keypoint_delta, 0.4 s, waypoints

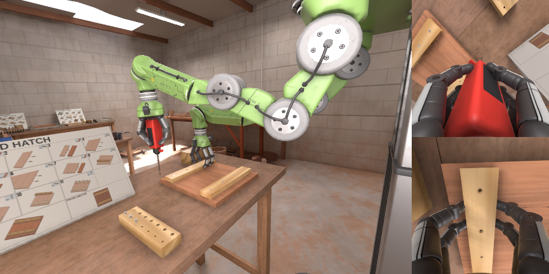R -36 330 893, 0 100 -1, 74 0 -67, 43, tips 19 -29 146, 18 30 146, -18 30 146, -18 -29 146. L -194 153 674, 4 100 3, -100 5 -9, 17, tips 22 15 144, 18 -18 145, -18 -16 145, -18 18 145. Base. Camera 364, -1 21 98, 100 6 0

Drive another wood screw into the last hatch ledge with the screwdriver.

R500500500509501490489501509t500532488i500452475m500452475r500547476 L443497360514499499485500497t497471484i499544472m499543471r499458473 B500500500
